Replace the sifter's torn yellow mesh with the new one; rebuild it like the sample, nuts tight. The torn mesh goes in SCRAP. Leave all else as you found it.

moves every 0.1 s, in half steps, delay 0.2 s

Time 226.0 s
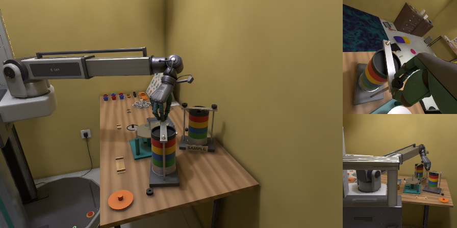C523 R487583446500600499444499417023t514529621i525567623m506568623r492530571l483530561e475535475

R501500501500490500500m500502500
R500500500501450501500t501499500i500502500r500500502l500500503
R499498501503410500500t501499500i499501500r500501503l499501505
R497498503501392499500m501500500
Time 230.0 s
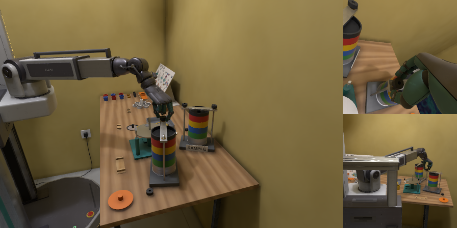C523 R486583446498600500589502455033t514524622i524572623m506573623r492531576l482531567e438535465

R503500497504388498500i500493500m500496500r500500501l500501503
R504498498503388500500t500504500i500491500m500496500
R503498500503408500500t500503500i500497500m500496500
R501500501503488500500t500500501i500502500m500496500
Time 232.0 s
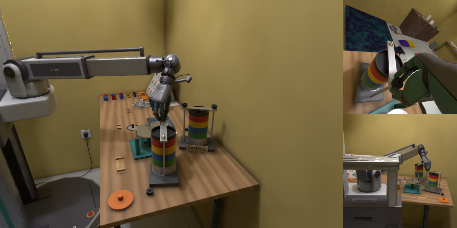C523 R487583446501600500448500415022t514530621i524567623m506567623r492529571l484530562e472535476

Rt501497500i500503500m500503500
Ri499504500m500503500
Ri500503500
R500500503500486500500t500498500i500501500r499501503l500500503
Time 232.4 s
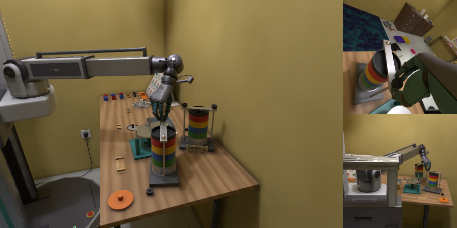C523 R487583446500600500444500417026t514528621i524569623m506569623r492530572l483530562e475535475

R500500503500446500500t500498500
R499500501500408500500m501500500l499502505
R499498501500390500500r500501503l499502505
R499498501500388500500
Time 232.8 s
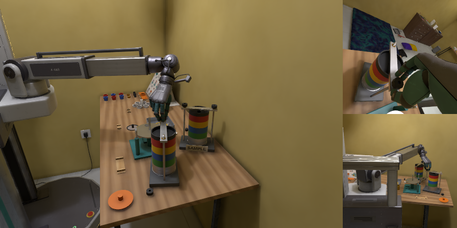C523 R487583446499600500468500405031t515525621i524571623m506571623r491530575l483530565e470535477

R499498501501388499500r500501502
R500500500501388499500r500500501l500501502
R500498500501388499500l500501502
R500498500501388499500
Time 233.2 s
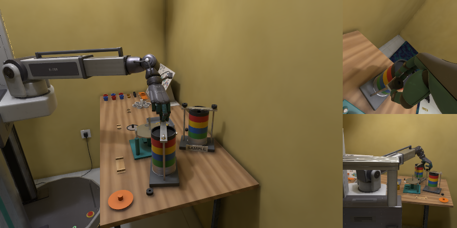C523 R486583446498600501548501412031t515525621i524571623m507571623r491531578l482532569e449535475

R501498499503388497500
R501498499503390497500t500501501i500497500m500497500
R501498499503390497500t500504501i500495500m500495500
R501500499501388499500i500495500m500495500
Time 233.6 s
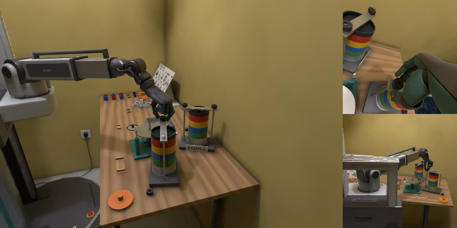C523 R486583446498600500597502476031t515525621i524571623m507571623r491531578l482532570e437535460

R503500500503388500500t500505500i500495500m500495500
R503498500504414498500t500502499i499499499m500499499
R503498500503496500500t501508497i499496499m500496498r500499497l501500499
R501500501500574500500t501516494i499493498m499493497r500499496l501499496
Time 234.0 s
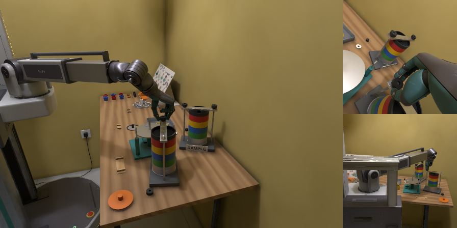C523 R486583445499600499585501553023t515528623i524565623m507566623r491531578l482532570e442535441

R499498504500606500500i499492498l502499496
R499498504499612499500t502516495i499492498m499493498r500499496l502499496
R502498504499612499500i498491498m500492497r500499496l502500496
R502498504499612499500r500499496l501499496
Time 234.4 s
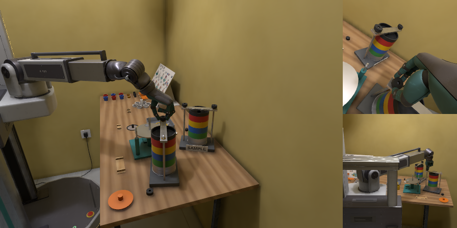C523 R486584445499600501600501506020t514530621i524565623m506565622r492530575l483531566e437535447

R503498503497612500500t504516495i498490498m500491497r500499496l501499496
R504498504497612500500r500499496l500499496
R504496504497612500500
R504498504497612500500r500499496l500500498
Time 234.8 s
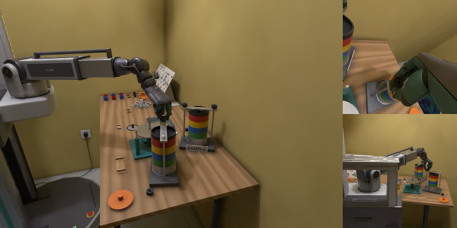C523 R486584445499600501572501430019t514530621i524565623m506565622r492529571l484530561e439535466

R504498504496612502500r500499496l500501498
R503498503497612503500t502511497i499494499m500494498r500500498l500500499
R504498501499612501500t501502500i500498500m500499500r500500501l500500501
R504496501499586501500t500499500i500501500m500501500r500501502
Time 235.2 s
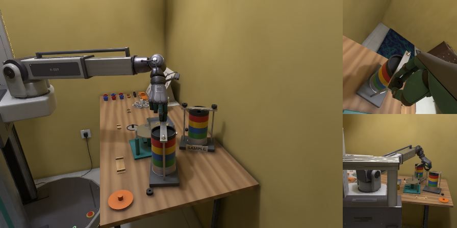C523 R486584446500600500497500400019t514530622i524565623m506565623r492528567l483531558e456535477

R503498503500504503500
R500500503500428503500t501499500i500501500m500500499
R499498504501396501500i500501500m500500499
R500498503501390501500t500496500i500504500m500503500
